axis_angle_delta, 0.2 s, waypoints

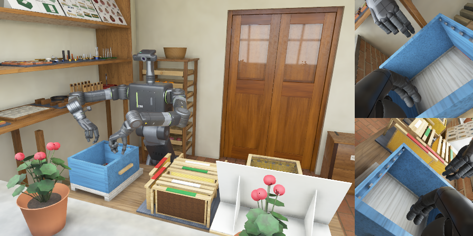R 492 -133 236, 4 -1 -100, 2 100 -1, 28, tips 15 25 124, 23 68 126, 7 68 125, -10 40 66, -21 39 59. L 560 109 237, 4 -1 -100, 2 100 -1, 28, tips 15 -25 125, 24 -68 125, 6 -68 125, -10 -41 66, -22 -39 59. Base. Camera 1606 874 785, -89 -37 -27, -38 92 1

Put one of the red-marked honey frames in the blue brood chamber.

right position: 0.0 0.0 0.7; rotation: 0.41 -0.88 -0.23 0.1; gripper: 2.7; thumb: 0.0 0.0 0.0; index: 0.0 0.0 0.0; middle: 0.0 0.0 0.0; ring: 0.0 0.0 0.0; little: -0.1 0.0 -0.1
left position: -0.6 0.8 0.0; rotation: -0.67 -0.14 0.73 0.3; gripper: 2.8; thumb: 0.0 0.0 0.0; index: 0.0 0.0 0.0; middle: 0.0 0.0 0.0; ring: 0.0 0.0 0.0; little: 0.0 0.0 -0.1
base: 0.0 0.0 0.0
